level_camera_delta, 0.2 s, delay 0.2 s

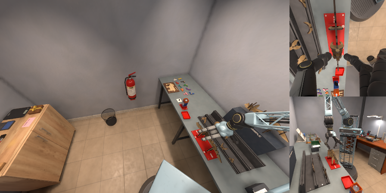R 572 787 339, -9 99 11, -99 -8 -12, 37, tips 0 -31 176, 30 123 158, 0 29 178, -30 124 157. Base. Camera 979, 0 71 70, 100 0 0

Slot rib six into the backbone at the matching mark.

R526492565496551503501t500500500i500502498m500500500 B500500500
